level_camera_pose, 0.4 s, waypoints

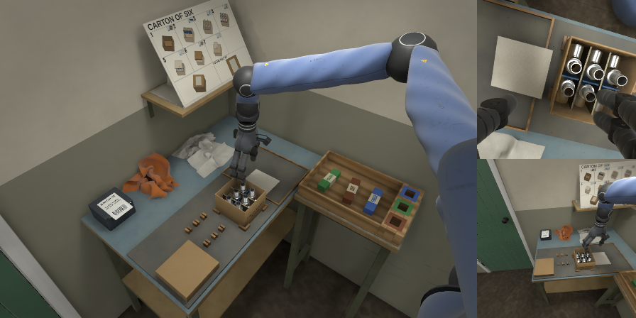R 28 812 869, 0 100 -1, -45 0 -89, 97, tips 0 -61 177, 15 59 179, -15 59 179. Base. Camera 988, 0 67 75, 100 0 0
R507703467500600499455500411097t500500500i500500500m500500500 B500500500

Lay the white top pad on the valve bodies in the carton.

R511704472500600500414500449137t500480500i500520499m500520499
